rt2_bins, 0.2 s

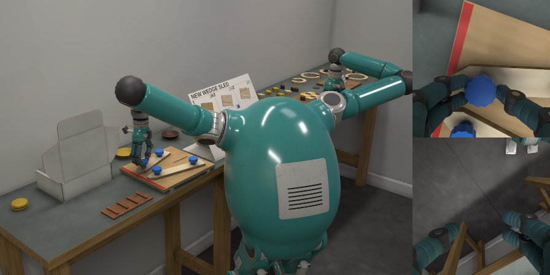R 318 -398 167, 0 0 -100, 0 100 0, 49, tips 0 -34 146, 12 32 147, -12 32 147. L 257 443 64, 0 0 -100, 72 -69 0, 28, tips 0 24 145, 12 -22 146, -12 -22 146. Base. Camera -1369 654 865, 88 -25 -40, -28 -96 0

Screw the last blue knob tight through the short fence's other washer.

0 128 128 128 128 128 128 156 128 128 128 128 128 128 128 128 128 128 128 128 128 128 88 228 128 129 129 128 128 128 128 128 128 128 128 128
